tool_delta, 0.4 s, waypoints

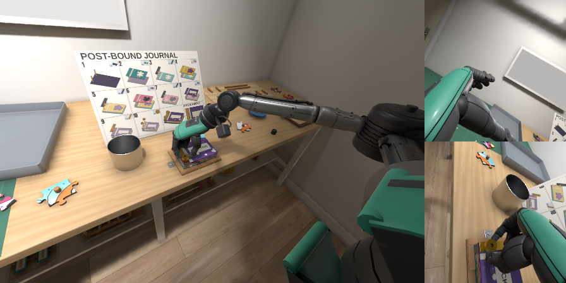R -29 384 372, 1 100 -1, -100 1 -2, 9, tips 13 30 124, 15 64 125, 6 45 69, -10 42 62, -21 40 56. L -470 154 -114, 17 14 98, 89 41 -21, 96, tips 15 12 123, 21 -106 124, 4 -106 125, -13 -107 122, -28 -104 102. Base. Head -37 29. Camera 440, 10 64 76, 99 -15 0

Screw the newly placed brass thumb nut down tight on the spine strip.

R501500500500500500501t488501500i512499500m500500499r500500500l500500500 L500500500 B500500500
